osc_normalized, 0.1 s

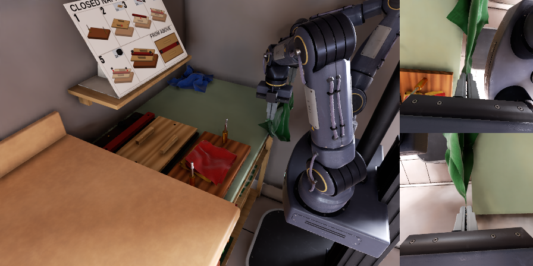R 277 -370 147, -5 -8 -100, 100 0 -5, 1. L 284 -34 147, -5 0 -100, -100 0 5, 2. Base. Camera 161 797 680, 35 -71 -61, -89 -45 1

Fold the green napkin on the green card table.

[0.063, -0.004, -0.049, 0.000, 0.000, 0.000, 1.00, 0.065, 0.002, -0.047, 0.000, 0.000, 0.000, 1.00, 0.000, 0.000, 0.000]
